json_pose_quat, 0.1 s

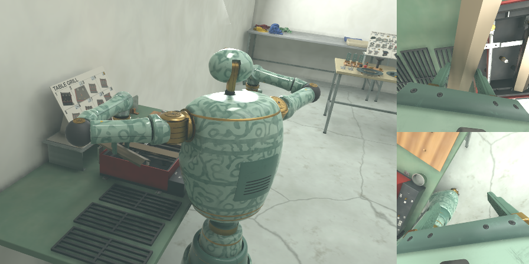R 390 -394 240, 1 0 -100, -1 -100 0, 110. L 339 328 187, 0 1 -100, 33 -94 -1, 56. Base. Camera -950 842 925, 75 -52 -42, -53 -84 10
{"right": {"position": [0.390, -0.394, 0.240], "rotation": [0.001, 1.000, -0.003, 0.005], "gripper": 0.110}, "left": {"position": [0.339, 0.328, 0.187], "rotation": [0.004, -0.986, -0.167, 0.001], "gripper": 0.056}, "base": [0.000, 0.000, 0.000]}

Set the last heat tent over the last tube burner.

{"right": {"position": [0.390, -0.395, 0.240]}, "left": {"position": [0.357, 0.277, 0.183], "rotation": [0.000, -0.969, -0.248, -0.001], "gripper": 0.045}}
